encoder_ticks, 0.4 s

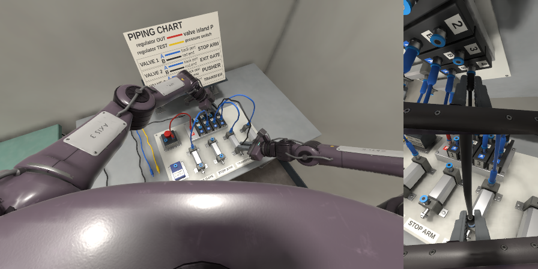R joints 69 73 -124 112 0 -1 -124, 405 -196 911, 41 57 -71, 82 -58 0, 11. L joints 72 -7 -121 23 -30 48 52, 611 -82 920, -7 -63 -77, 100 -10 -1, 11. Torso joints 872. Base. Head 0 62. Camera 122 -2 1564, 47 0 -88, 0 -100 0
2835,2878,635,3322,2052,2036,636,11,2866,1973,673,2314,1711,2589,2638,11,872,0,0,2048,2049,2753

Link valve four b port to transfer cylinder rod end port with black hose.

2836,2880,635,3324,2048,2035,636,24,2866,1973,674,2315,1711,2588,2638,24,872,0,0,2048,2048,2753
